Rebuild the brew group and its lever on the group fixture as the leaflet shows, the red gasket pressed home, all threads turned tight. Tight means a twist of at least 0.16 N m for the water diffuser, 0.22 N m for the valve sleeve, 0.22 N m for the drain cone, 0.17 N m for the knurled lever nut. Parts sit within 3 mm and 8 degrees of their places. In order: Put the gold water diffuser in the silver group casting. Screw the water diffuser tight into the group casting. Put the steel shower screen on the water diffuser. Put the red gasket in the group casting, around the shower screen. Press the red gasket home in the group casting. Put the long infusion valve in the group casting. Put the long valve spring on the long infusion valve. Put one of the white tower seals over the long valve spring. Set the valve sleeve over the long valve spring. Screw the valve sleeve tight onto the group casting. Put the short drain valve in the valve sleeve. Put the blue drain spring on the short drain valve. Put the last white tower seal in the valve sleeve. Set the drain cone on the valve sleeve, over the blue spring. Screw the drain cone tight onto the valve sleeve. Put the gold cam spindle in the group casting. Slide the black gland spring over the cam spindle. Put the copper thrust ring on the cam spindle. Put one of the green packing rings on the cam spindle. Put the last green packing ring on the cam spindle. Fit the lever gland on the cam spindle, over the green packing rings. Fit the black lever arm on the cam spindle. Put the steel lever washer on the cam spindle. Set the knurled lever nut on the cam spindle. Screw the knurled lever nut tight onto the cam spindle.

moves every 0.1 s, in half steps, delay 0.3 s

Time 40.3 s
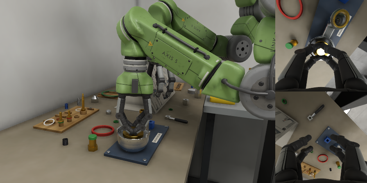C513 R520542435500600500533500406050t518467646i518533647m482533647r482467647e589505457 L500557388500600500600500501000t519504646i518494646m482496646r482505645e563522353

L500498500500608500500t500481489i500529483m500528483r500474485
L502498500500612500500t500479487i500531480m500530480r500472482
L502500500500612500500
L502500500500612500500
L502498500500612500500t499479487
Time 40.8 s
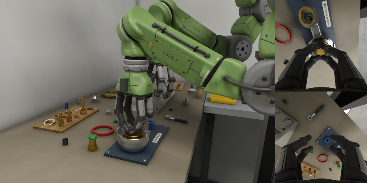C513 R520542435500600500533500406050t518467646i518533647m482533647r482467647e589505457 L500557388500600500573500432000t519504646i518494646m482496646r482505645e563520352

L502498500500612500500
L502500500500612500500
L500498500500610500500
L500498500500612500500
L502498500500612500500
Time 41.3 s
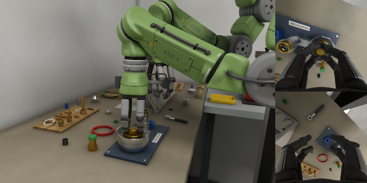C513 R520542435500600500533500406050t518467646i518533647m482533647r482467647e589505457 L500557388500600500492500400000t519503646i518494646m482496646r482505645e564516352

L502498498500612500500
L500500500500612500500
L500498500500612500500
L502498500502612500500
L500498500502612500500
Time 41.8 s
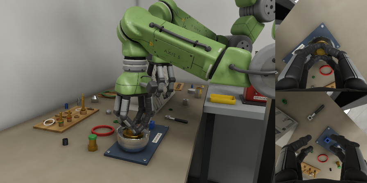C513 R520542435500600500533500406050t518467646i518533647m482533647r482467647e589505457 L500557388501600500408501461000t519503646i518494646m482496646r482505645e565512351

L500498500500612502500
L500498500500612502500
L502498500500612500500e502492498
L500498500500612500500
L500498500500612500500e502500500
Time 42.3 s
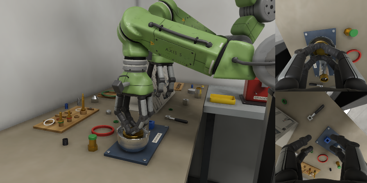C513 R520542435500600500533500406050t518467646i518533647m482533647r482467647e589505457 L500557388501600500412501547000t519503646i518494646m482496646r482505645e566508351

L500498500500612500500e502504500
L500498500502612500500
L500498500500612500500
L500498500500612500500
L500498500500610500500
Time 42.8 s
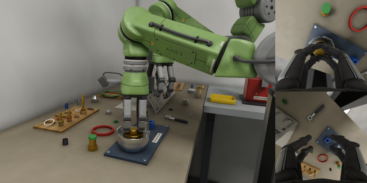C513 R520542435500600500533500406050t518467646i518533647m482533647r482467647e589506457 L500557388500600499501501600000t519503646i518494646m482496646r482505645e566507351

L502498500500604500500
L502498500500568500500
L500498500500528500500
hold
Le500524500
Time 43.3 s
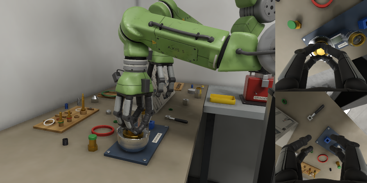C513 R520542435500600500533500406050t518467646i518533647m482533647r482467647e589506457 L500557388500600499582501557000t519503646i518494646m482496646r482505645e567503350

Lt499484492i500524487m500523487r500479489
Lt499485492i500523488m500522488r500480489
hold
L502500500m500522488r500480489
Lt499491495i500515492m500514492r500487493
